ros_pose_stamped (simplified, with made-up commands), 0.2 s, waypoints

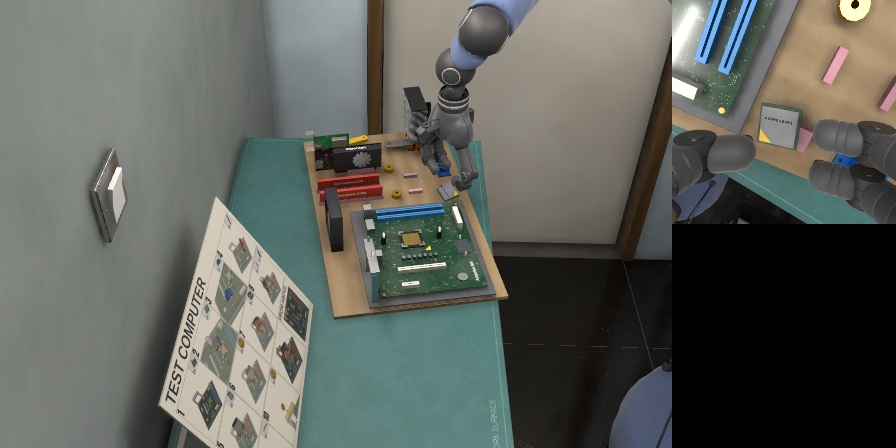R 743 -146 856, -1 1 -100, 56 -83 -1, 35, tips 0 -30 159, 15 28 160, -15 28 160. Base. Camera 830 1218 1939, 8 -74 -67, -100 -9 -3
pose: {position: {x: 0.7429, y: -0.1458, z: 0.8562}, orientation: {x: -0.957, y: -0.291, z: 0.002, w: 0.004}}
gripper: {position: 0.0354}
thumb: {thumb_x: 0.0000, thumb_y: -0.0300, thumb_z: 0.1591}
index: {index_x: 0.0152, index_y: 0.0279, index_z: 0.1603}
middle: {middle_x: -0.0152, middle_y: 0.0279, middle_z: 0.1600}
base: {forward: 0.0000, left: 0.0000, turn_left: 0.000}

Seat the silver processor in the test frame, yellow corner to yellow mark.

pose: {position: {x: 0.7417, y: -0.1457, z: 0.8469}, orientation: {x: -0.957, y: -0.291, z: -0.001, w: 0.006}}
gripper: {position: 0.0358}
thumb: {thumb_x: 0.0000, thumb_y: -0.0299, thumb_z: 0.1590}
index: {index_x: 0.0152, index_y: 0.0276, index_z: 0.1603}
middle: {middle_x: -0.0152, middle_y: 0.0280, middle_z: 0.1599}
